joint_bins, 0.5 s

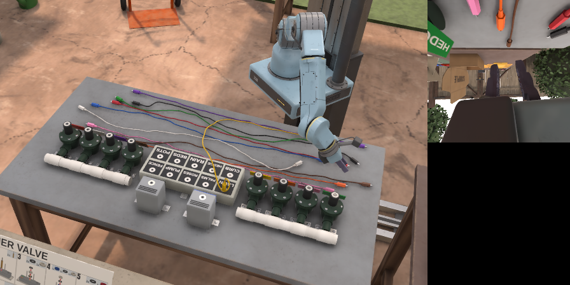R joints -56 51 4 84 38 56 40, 286 597 95, -46 47 -75, -60 -79 -13, 27. Torso joints 522. Base. Camera 1264 1303 1268, -39 -60 -69, -85 52 3

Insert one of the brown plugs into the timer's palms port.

128 148 142 131 175 116 124 95 128 128 128 128
